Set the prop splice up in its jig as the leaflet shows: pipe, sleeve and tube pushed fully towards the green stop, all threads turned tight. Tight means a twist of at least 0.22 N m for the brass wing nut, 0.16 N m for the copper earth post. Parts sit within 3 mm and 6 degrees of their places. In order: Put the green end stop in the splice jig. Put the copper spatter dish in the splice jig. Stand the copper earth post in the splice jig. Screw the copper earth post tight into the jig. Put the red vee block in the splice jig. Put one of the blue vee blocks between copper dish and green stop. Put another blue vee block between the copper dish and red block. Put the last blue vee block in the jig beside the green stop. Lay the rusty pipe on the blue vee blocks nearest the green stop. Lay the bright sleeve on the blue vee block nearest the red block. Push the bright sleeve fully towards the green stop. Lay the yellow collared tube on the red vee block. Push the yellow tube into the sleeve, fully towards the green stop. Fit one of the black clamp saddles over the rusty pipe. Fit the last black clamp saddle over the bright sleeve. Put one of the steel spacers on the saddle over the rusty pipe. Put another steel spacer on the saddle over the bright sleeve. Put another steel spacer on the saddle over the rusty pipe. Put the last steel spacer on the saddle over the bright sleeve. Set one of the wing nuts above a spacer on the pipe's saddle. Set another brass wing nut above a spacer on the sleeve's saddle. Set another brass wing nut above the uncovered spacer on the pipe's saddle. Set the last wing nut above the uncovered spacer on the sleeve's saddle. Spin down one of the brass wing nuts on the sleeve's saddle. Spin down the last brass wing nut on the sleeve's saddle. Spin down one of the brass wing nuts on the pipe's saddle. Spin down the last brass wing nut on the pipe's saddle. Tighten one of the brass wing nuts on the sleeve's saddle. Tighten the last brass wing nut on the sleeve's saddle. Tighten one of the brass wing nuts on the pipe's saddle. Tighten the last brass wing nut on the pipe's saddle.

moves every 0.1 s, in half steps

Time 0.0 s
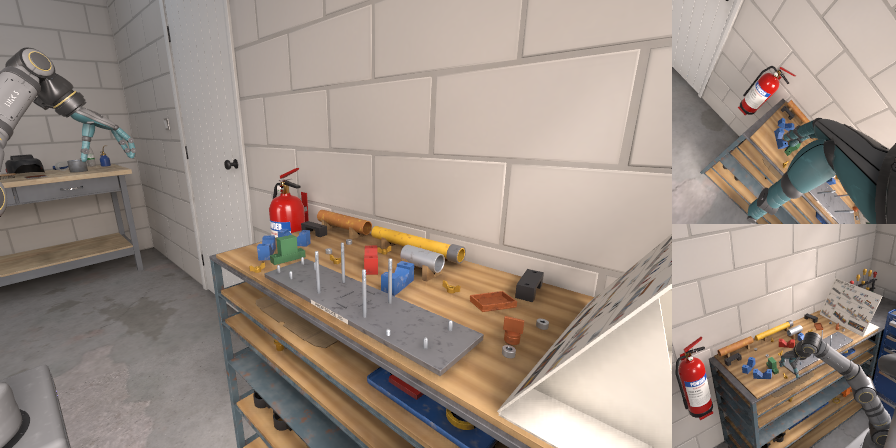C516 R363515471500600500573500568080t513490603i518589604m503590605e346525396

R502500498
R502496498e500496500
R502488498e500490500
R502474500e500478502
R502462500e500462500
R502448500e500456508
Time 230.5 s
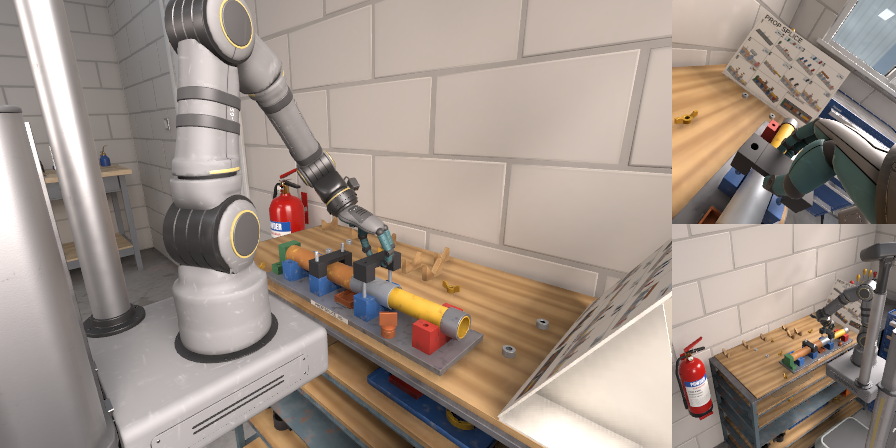C516 R521566417521597511565494424030t512517604i517559606m503560605e463470379

R500508500
R500504498
hold
hold
hold
R502510500
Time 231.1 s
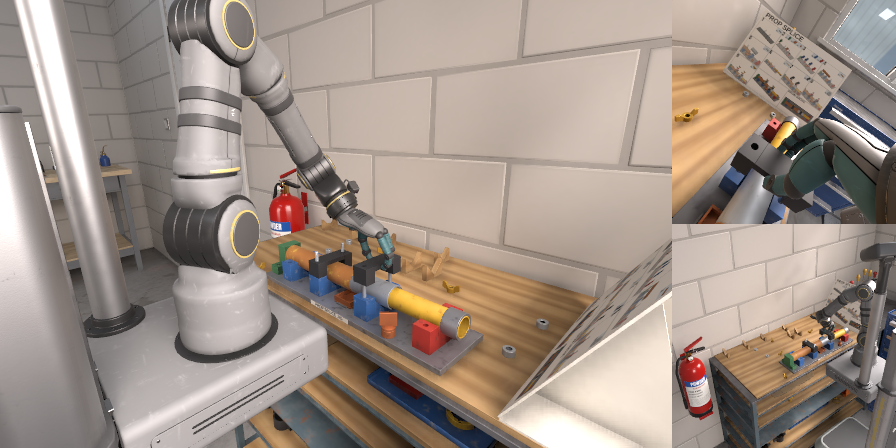C516 R521567416521597511565494425030t512517604i517559606m503560605e463470379

R502520500
R502532500
R500534500
R500530500
R500524500t502517496i500488497m501494498
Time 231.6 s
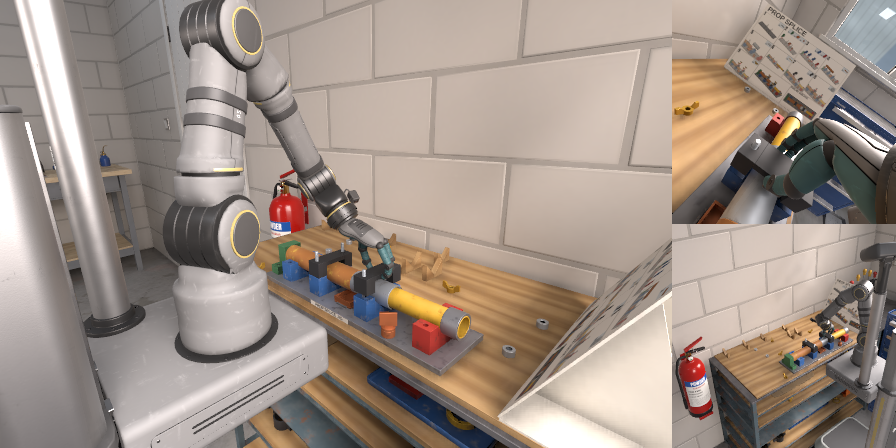C516 R521573417521597511565494425030t512517604i517559606m503560605e465471384

R502514500t501506499i500496499m500498499
Rt500499500i500501500m500501500
R502504500t500499500i500501500
Rt500498500i500501500m500502500
R502504500500500500500t500497500i500502500m500502500
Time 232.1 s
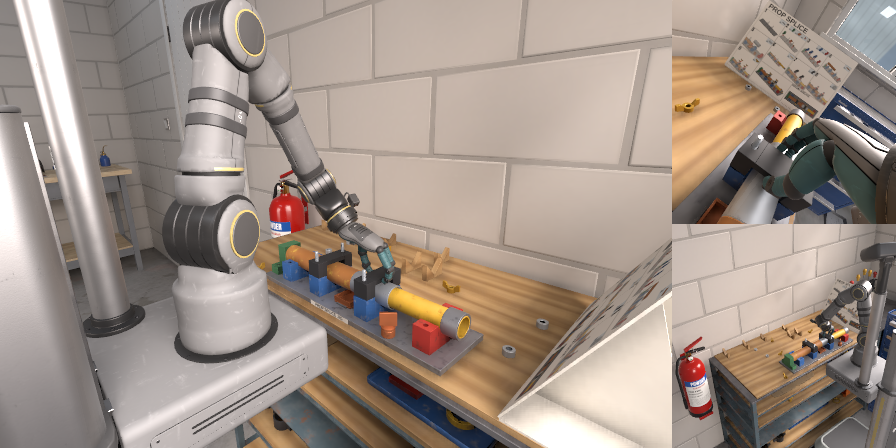C516 R520574417521597512565495425034t512516604i518562606m503562605e466471385

Rt500494500i500506500m500505500
Rm500504500
Rt500494501i500503500
Rt500494501
hold
hold
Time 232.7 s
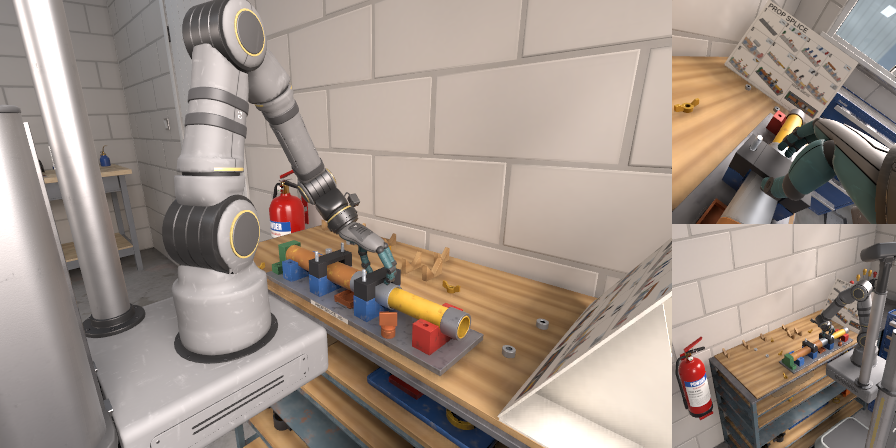C516 R521574416521597512565495424041t513513605i518567606m503567605e466471385

Rt500494501
hold
Rt500493501
Rt499493500
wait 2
R504486500t500499500i500499500m500499500
R514472495498500502500t500506499i500495499m500497499
R545466476498504504500t501516498i500490499m500495499
R578472456496506508500t501523495i500486497m500492498
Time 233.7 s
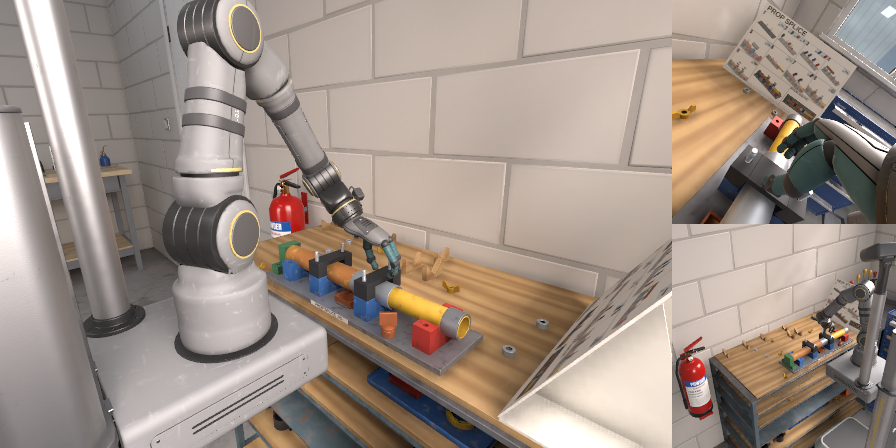C516 R524570414520597511565496424029t513520604i518560605m503563605e465471382

R607484439493508512500t500499500i500501500m500499500
R621492432493508514500m500501501
R626498428493508514500
R628500426493508514500
R628502426493508514500
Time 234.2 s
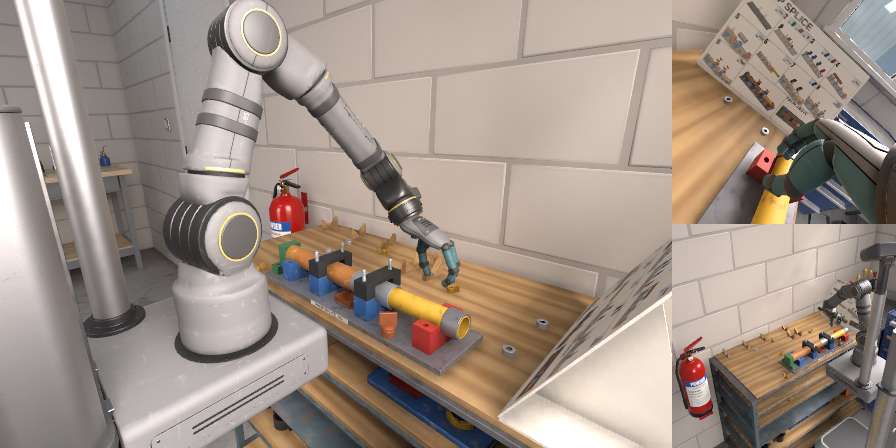C516 R546569402511599506561498421033t513517604i518563605m503563605e473473385

R626508426493508514500
R616530427493508512500
R602556429493508512500
R579584438496508510500
R559598447496506508500
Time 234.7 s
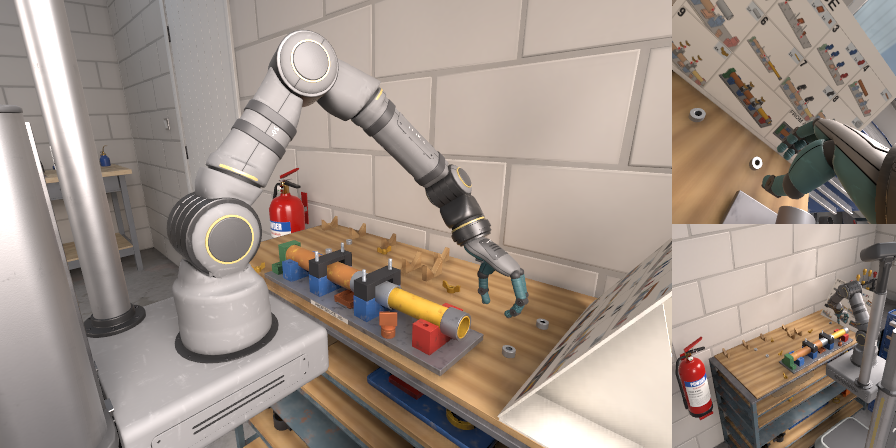C516 R568576387501600501556500417034t513516604i518563605m503563605e490482392

R536590466
R519570481
R506542494500500500500
hold
hold
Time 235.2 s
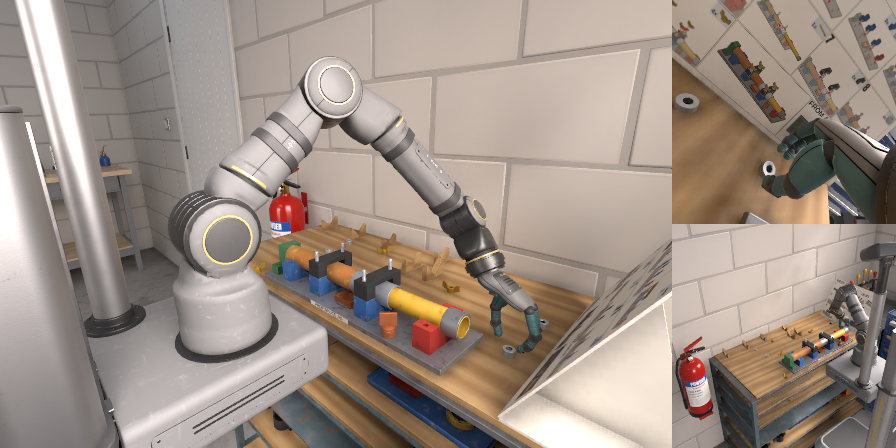C516 R573590382499600500555500416034t513516604i518563605m503563605e499490395

R500502500
hold
hold
R500510500
R500522500
R500528500
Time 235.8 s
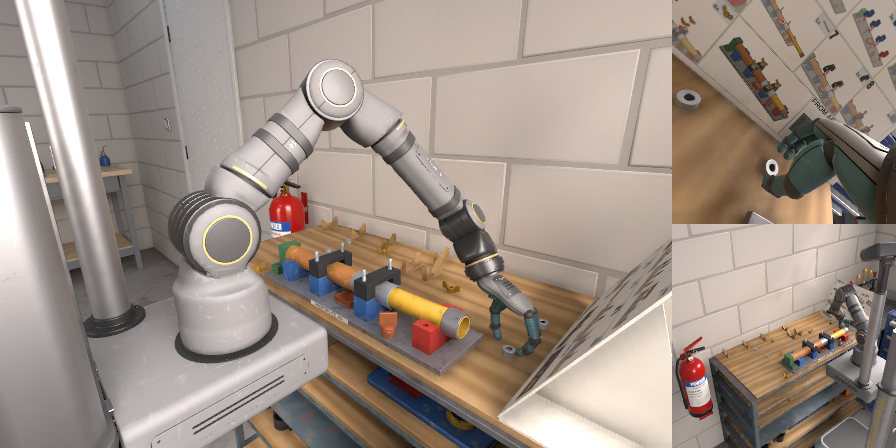C516 R572592382499600500555500416034t513516604i518563605m503563605e499491396

R500528500
R500518500
hold
hold
Rt500502500i500498500m500497500
Rt500505500i500496500m500495500
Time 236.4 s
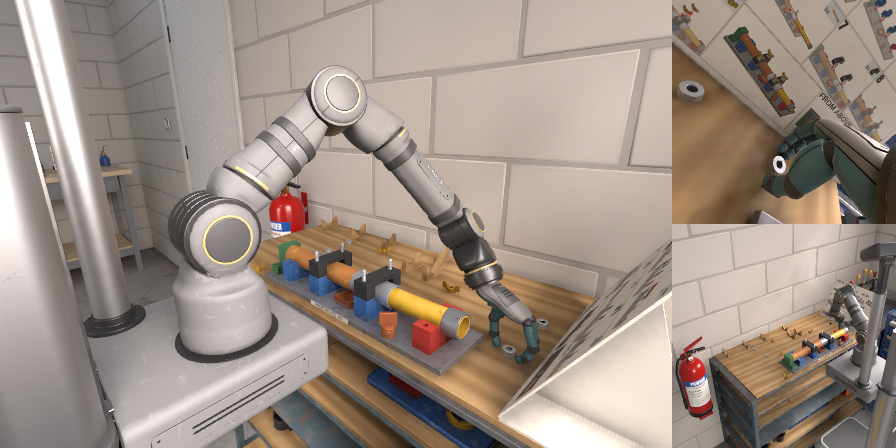C516 R572595382499600500555500416034t513516604i518563605m503562605e501493397

Ri500496500m500495500
Rt500504500i500496500m500495500
Rt500503500i500496500m500495500
Rt499503500i500496500m500495500
Rt499503500i500496500m500495500
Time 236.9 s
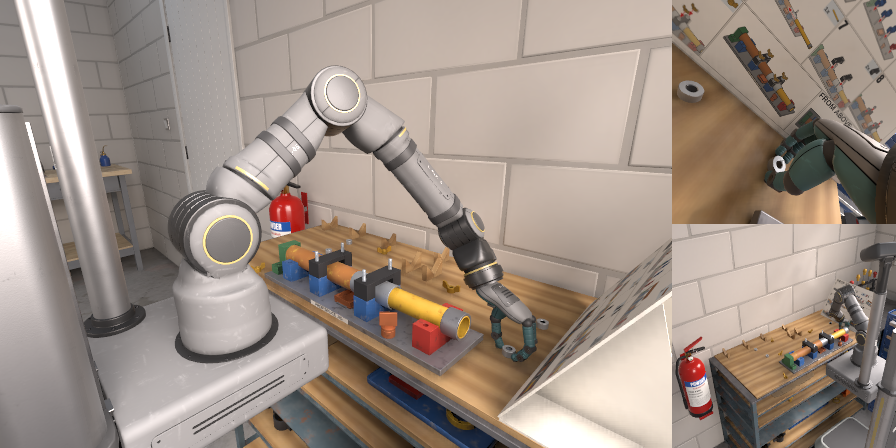C516 R572595382499600500555500416021t513522604i518556605m503554605e501493397

Rt500503500i500496500m500495500
Rt500504500i500495500m500495500
Rt500499500i500495500m500500499
Ri500497500m500500499
Rt500506499i500498499m500497499
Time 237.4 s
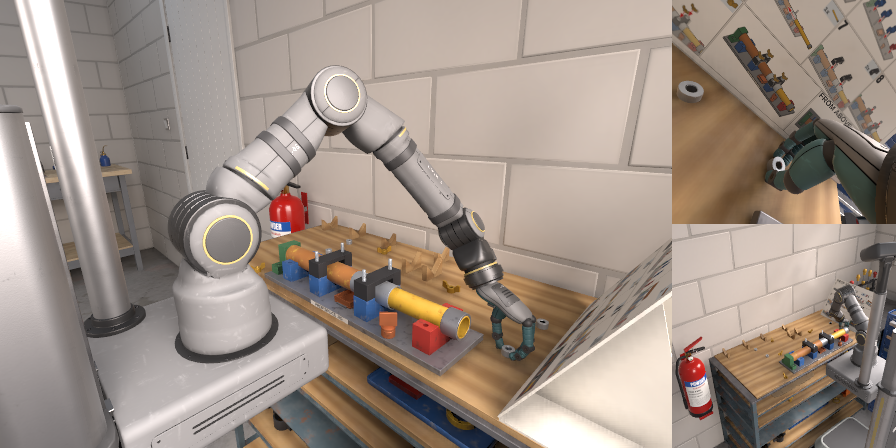C516 R572595382499600500555500416017t513522605i518551606m503552605e501493397

Rt501512497i500496498m501495499
Rt501510498i500498499
R500498500t501509498i500496499
R500486500t501509498m500495498
R500474500
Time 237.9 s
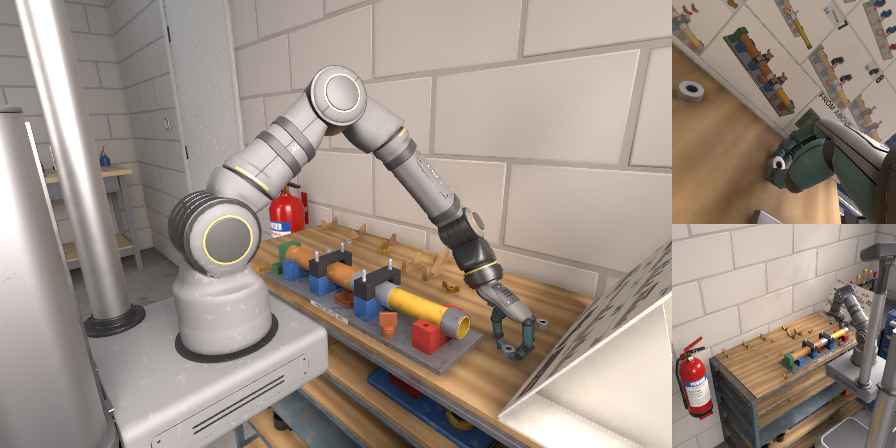C516 R572595382499600500555500416014t513525604i518551605m504551606e500492397

R500466500
R500466500e489480483
R502476500
hold
hold
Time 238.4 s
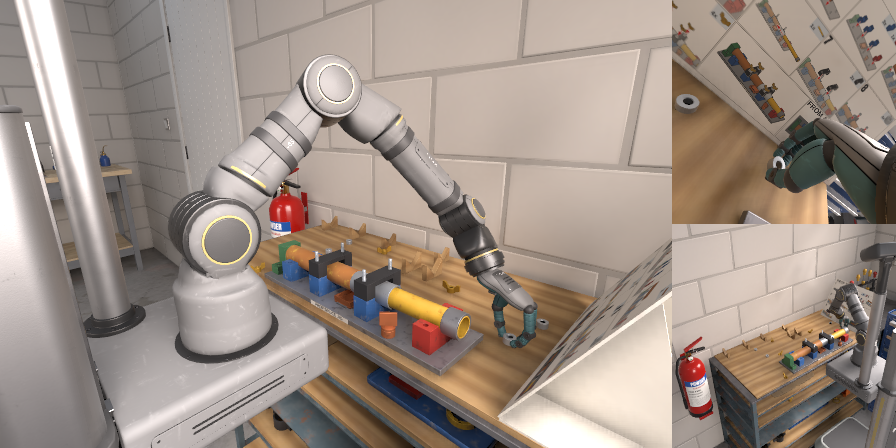C516 R572589382500600500555500416014t513525604i518551605m503551606e498489394

R500498500
hold
hold
R492490510500496500500
R479478523500492500500
R462458544500486500500
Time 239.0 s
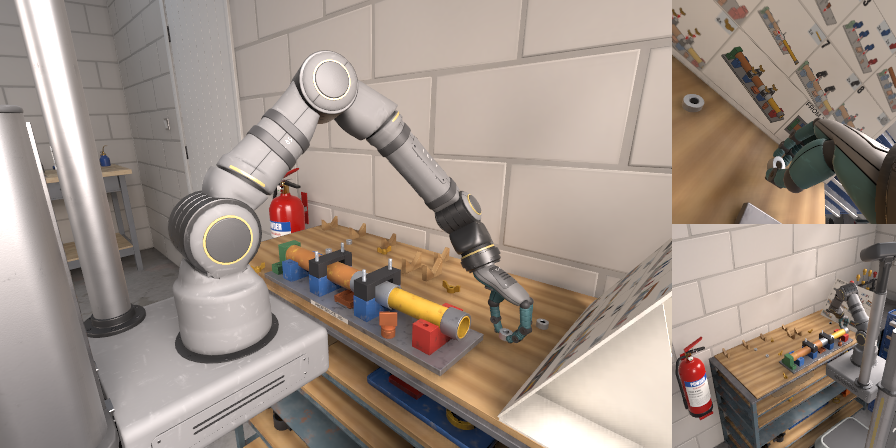C516 R570587384500600500557500418014t513525604i518551605m503551606e497488394

R447442560500480500500
R434430573500476500500
R428426579500472500500t500510497i499495498m500494497
R426422585500470500500t500512497i499494498
R424422584500470502500t500513496
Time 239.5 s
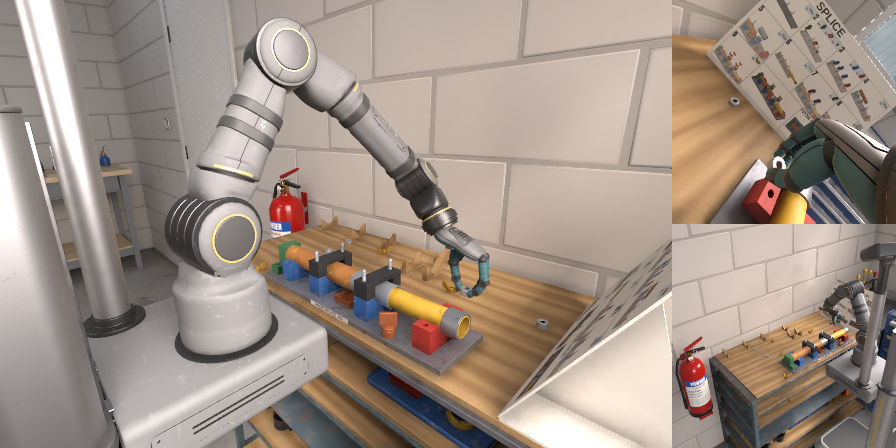C516 R557572400500600500571500430013t513525604i517551605m503550605e482478391

R422426586500470502500i500494498
R418432588500470502500
R414442590498470502500
R410454592498468502500
R406468592498468502500
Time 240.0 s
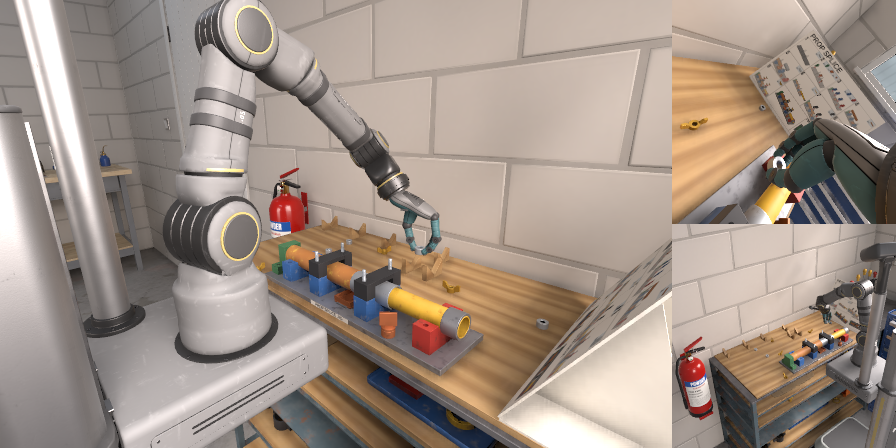C516 R541561416500600499583500445013t513525604i518551605m503550605e470472383

R401482593500466500500
R398492591500466500500
R398500591500466500500t499510497i500495498
R398502591500466502500t499509498i500496499
R400506589500466502500t499508498m501495498
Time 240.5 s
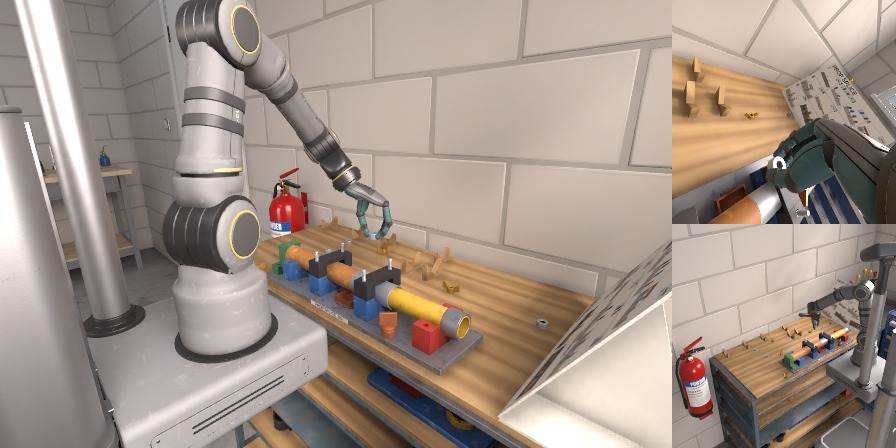C516 R518559437501600499595499469013t513525604i518551605m503550605e464471382

R402508585500468502500i499497499
R412512578500472502500
R435522557500480502500
R462530534500488500500
R485526513
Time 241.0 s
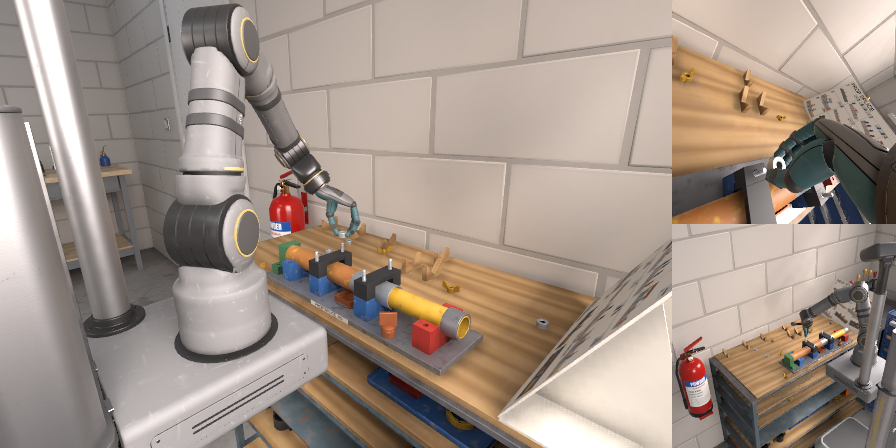C516 R503563450501600498599499485014t513524604i517551605m504551605e463472388

hold
R502504500502498502500
hold
hold
hold
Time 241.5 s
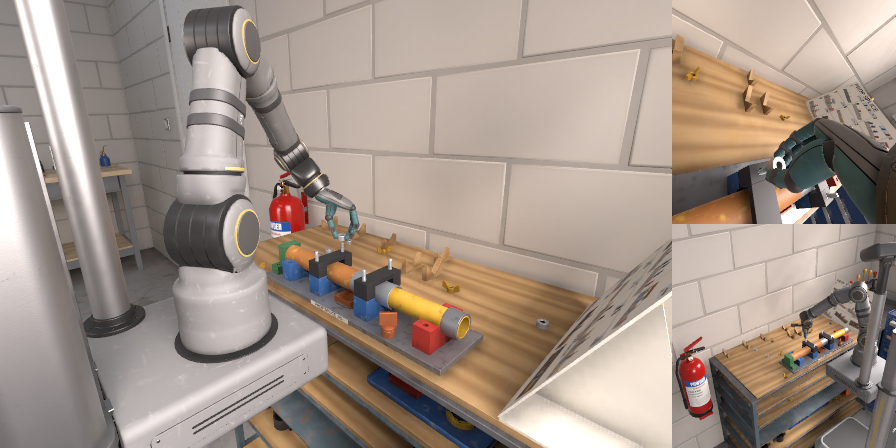C516 R503564451500600499599500486014t513524604i517551605m504551605e463472389

R502502498
R504506498498500500500
R504508498
R504508500
R502508500
R502510500
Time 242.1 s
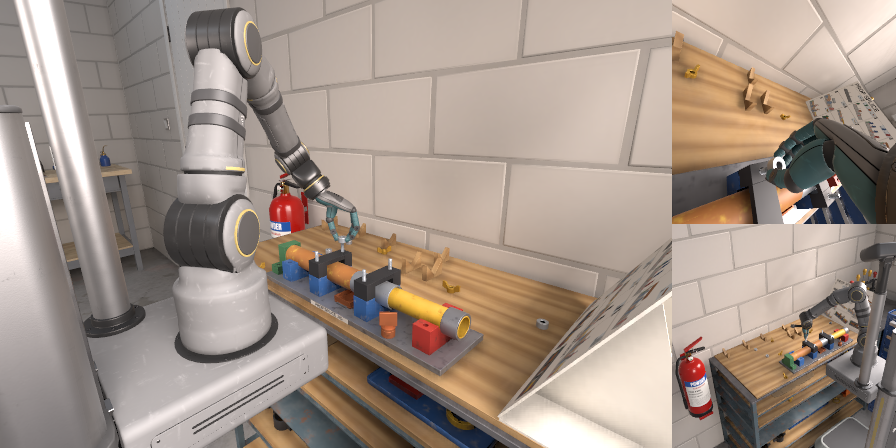C516 R503565450500600498599500486014t513524604i517551605m504551605e464473390

R502510500
R502512500
R502512498
R502516498
R502518498
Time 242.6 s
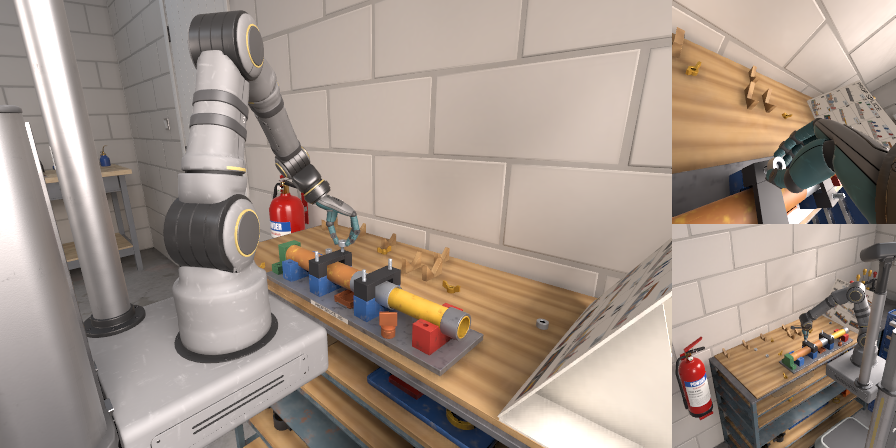C516 R503568451500600498599500486014t513524604i517551605m504551605e464473392

R502518500
R502518500
R502516500
R502512498
hold
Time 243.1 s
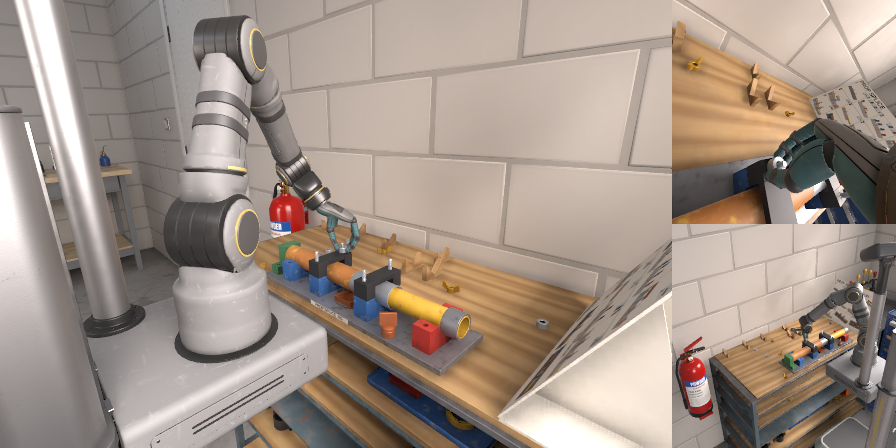C516 R503572451500600498599500486014t513524604i517551605m504551605e465474394

hold
Rt500511497m500494498
Rt500512496i500495498m500494497
Rt501513496m500493497
Rt500507498i500497499m500497498
Rt500499500i500500501m501500500
Ri500501500m500501500
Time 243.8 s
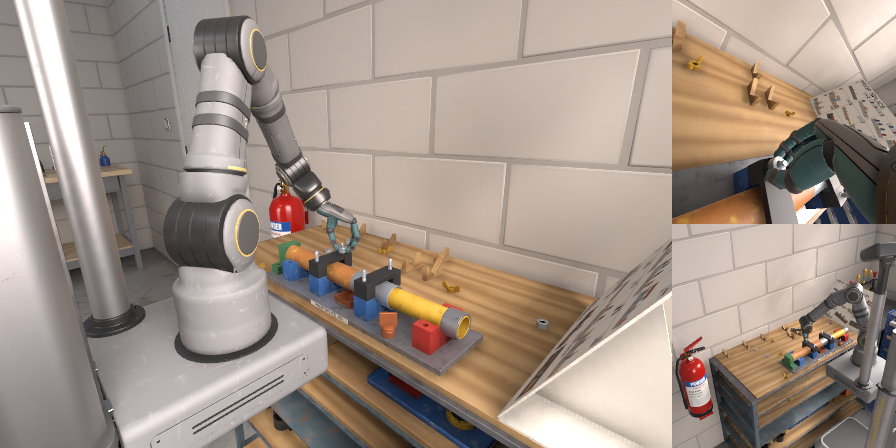C516 R503572451500600498599500486015t513523604i518551605m504551605e465474394

Rt500498500i500502500m500502500
Rt500498500i500503500m500503500
Rt500497500i500503500m500503500
Rt500496500i500503500m500503500
Rt499495500
hold
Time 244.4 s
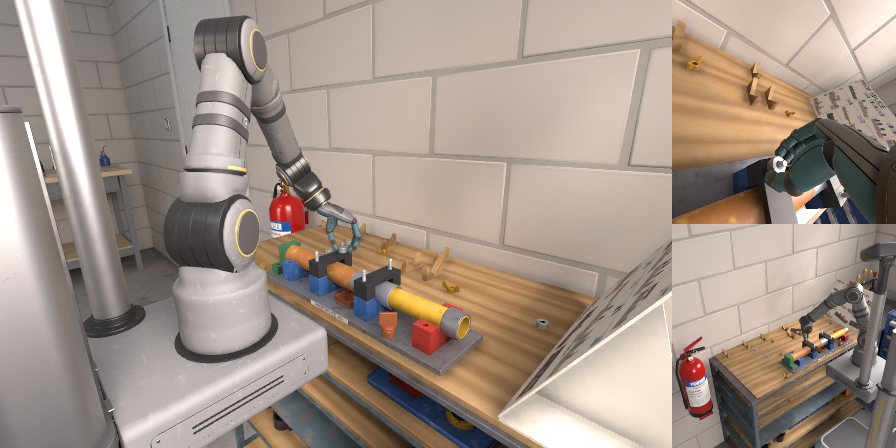C516 R504572450500600498599500486022t513521604i518555605m503555605e465474394

R500500500
Rt500497501
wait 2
Rt500499500
R502492502t500494500i500506500m500508500
R504476508i500507500
R506466532500494500500t500496500
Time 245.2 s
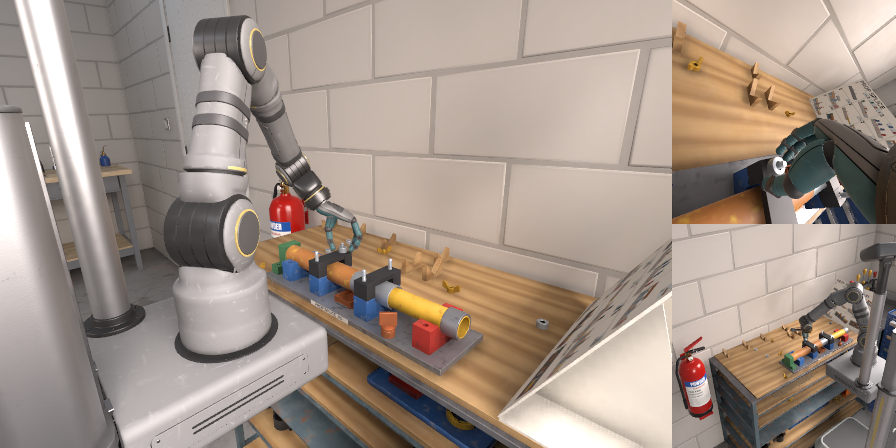C516 R503571451500600498599500486034t512514605i518560605m503561605e464474393

R513468569500484500500t500501500
R517480605502476502500
R520492627502470500500t500503500
R519500637502468500500
R515506641502466500500
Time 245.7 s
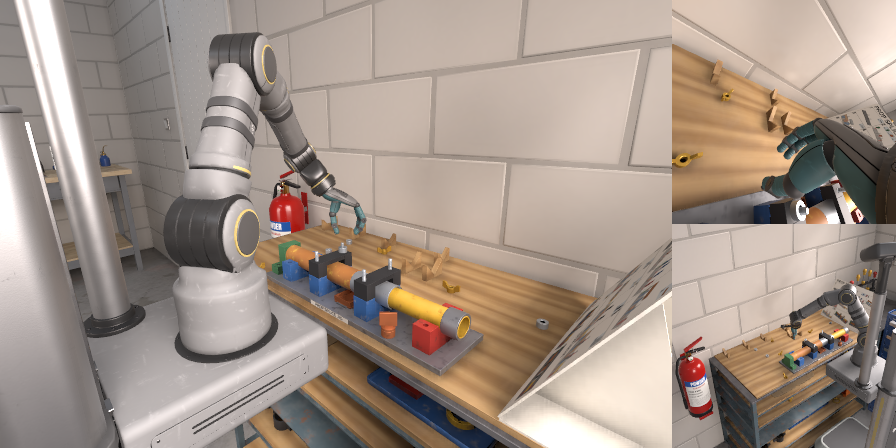C516 R506567468500600498600500499035t512515605i518563605m503563605e467479403

R505516638502464500500
R488530634502464500500
R468548625504464500500
R449564612504466500500
R437574597504470500500
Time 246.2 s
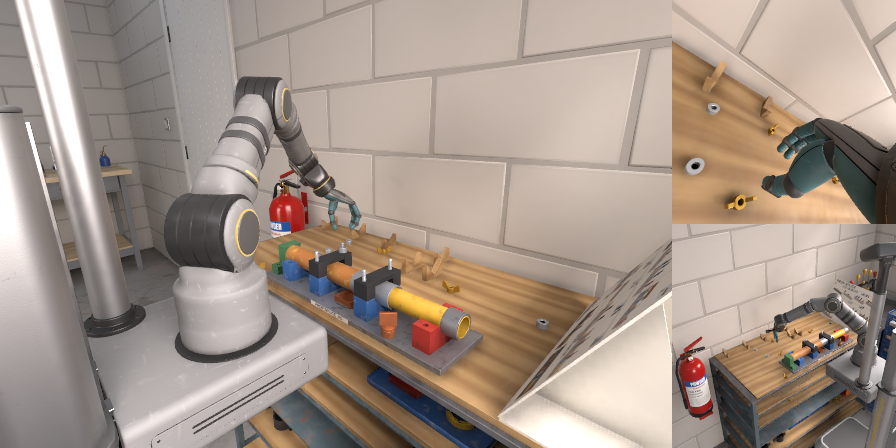C516 R503574498500600498597501526035t512516605i518563605m503563605e470493418

R434580583504472500500
R445578563504478500500
R464568540502486500500
R483550519
hold
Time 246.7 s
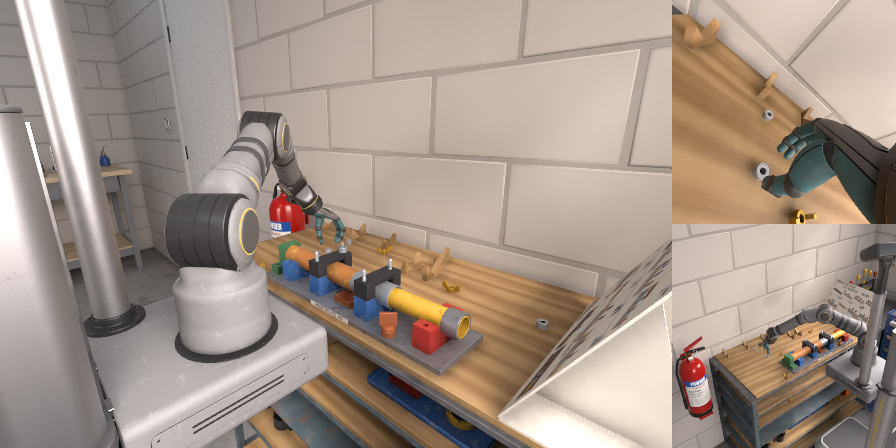C516 R493587510500600499592500539035t512516605i518563605m503563605e467506428

hold
hold
hold
R500510498502498500500
R498522498
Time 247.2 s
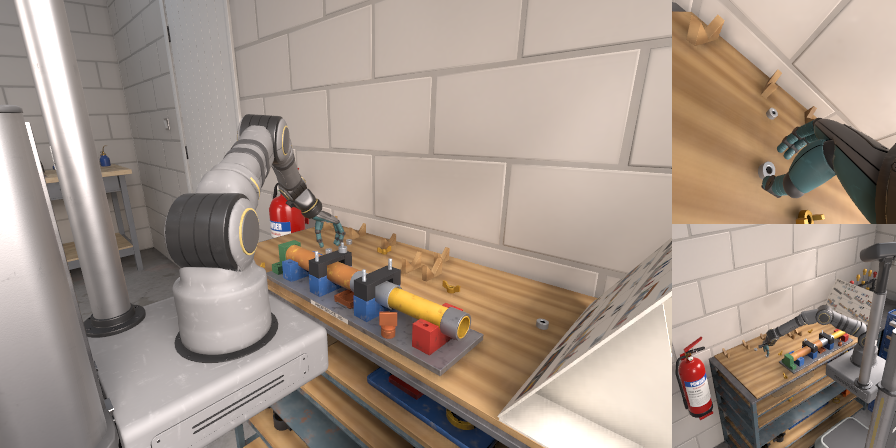C516 R493591511500600500592500539035t512516605i518563605m503563605e467507428

R498530498e506514506
R500530498
R502520498
hold
hold
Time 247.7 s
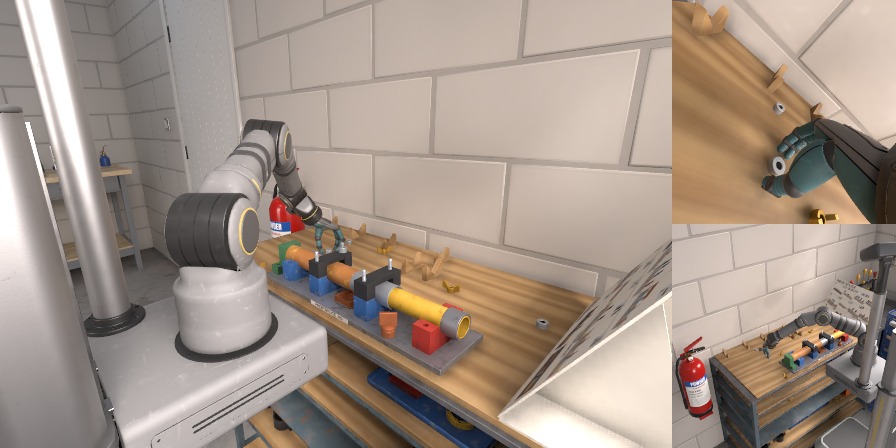C516 R493595511500600500592500540035t512516605i518563605m503563605e467509429

Rt500503500i500498500m500497500
Rt500506500i500496500m500495500
hold
Rt500505500i500496500m500495500
Rt500505500i500496500m500495500
Rt500505500i500496500m500495500
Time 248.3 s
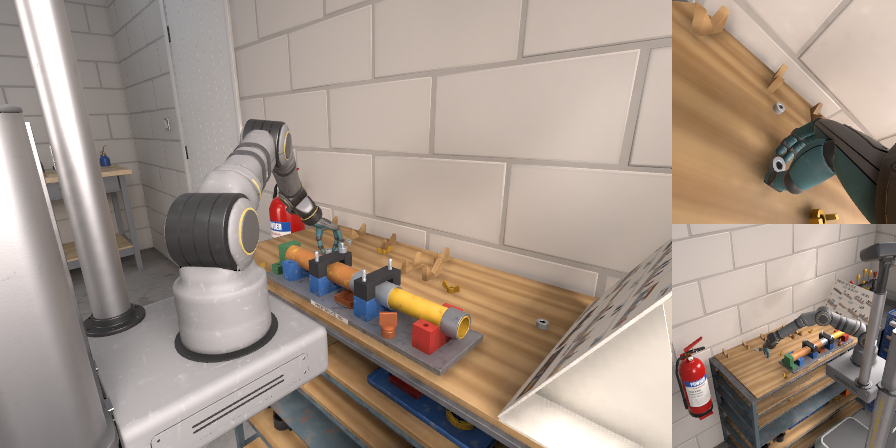C516 R493595510500600500592500540022t513522605i518558605m503557605e467509429

Rt500505499i500496500m500495500
Rt500506499i500496500m500495500
Rt500501500i500496500m500495500
Rt500502500i500499500m500499500
Rt501508498i500497499m500499499
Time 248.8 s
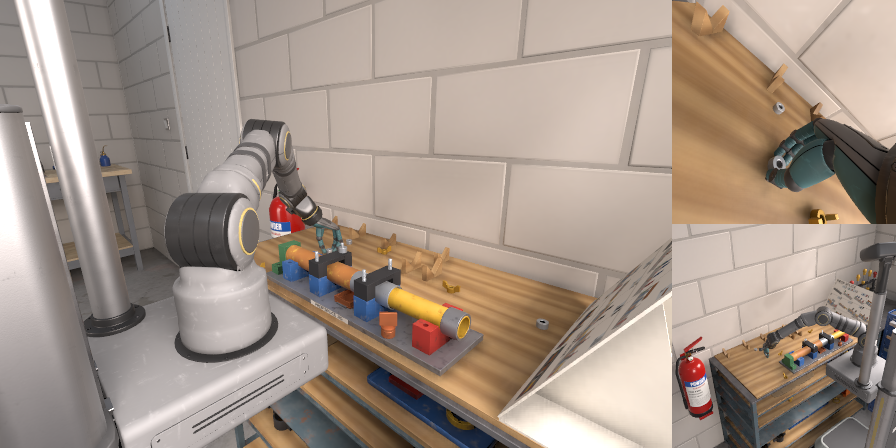C516 R493595510500600500592500540016t513524605i518554605m503552606e467509429

Rt501514496i500494498m500498498
R500498498t501514495m500496498
R502486498t501514496i499491498m500494498
R502474498t500509498i499494499m501496499
R502464500t500508498i499493498
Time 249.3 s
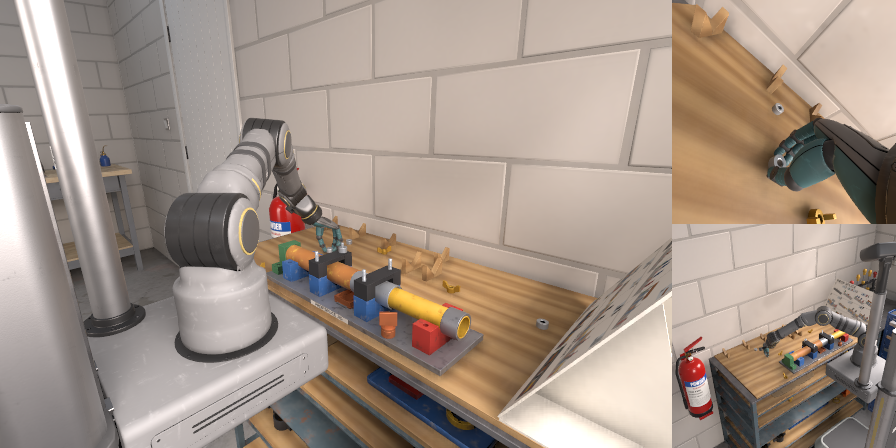C516 R493594510500600500592500540013t513527604i518554606m503552605e467508429

R500464498
R500474498
hold
hold
R502498500
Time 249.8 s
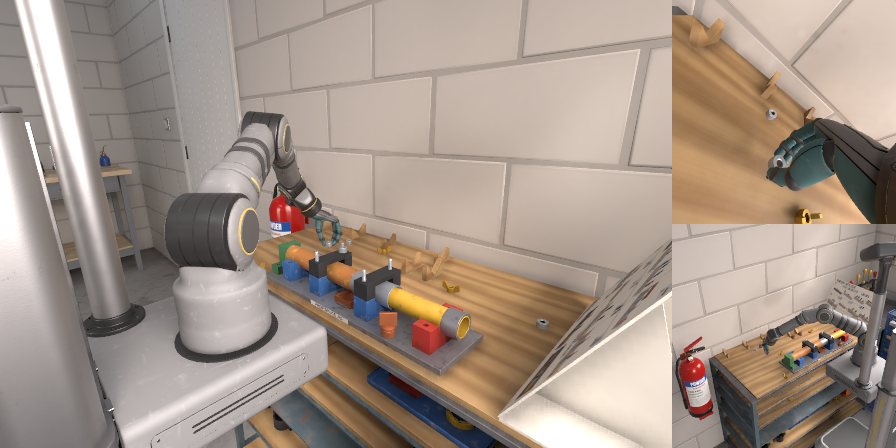C516 R493589510500600500592500540014t513526605i518553605m504552605e468506427

hold
hold
R515496485500492500500
R527488471500482500500
R538460458500474500500
R540426456500470502500t501510497
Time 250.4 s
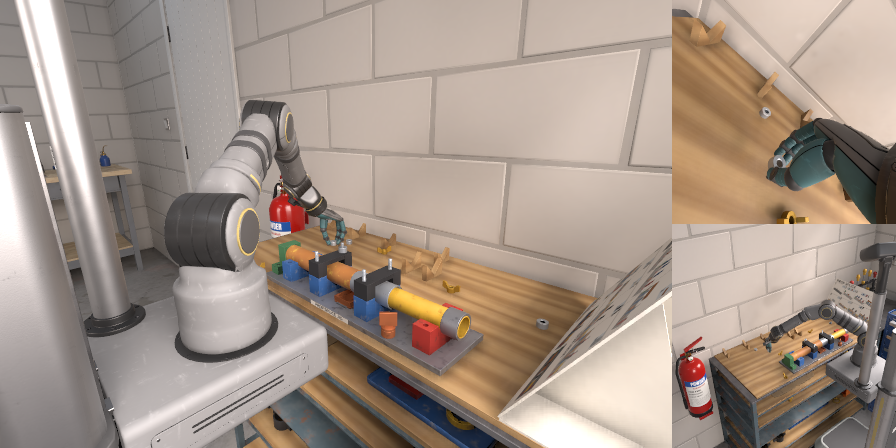C516 R497586506500600500587500549014t513526605i518553605m504552605e469501424

R530392465500472502500t501512496i500493498m500495498
R519370475500476500500t501513496i500492498
R514366467500474500500t501514496
R519374447500466500500t501513496i499491497
R532404415500454500500
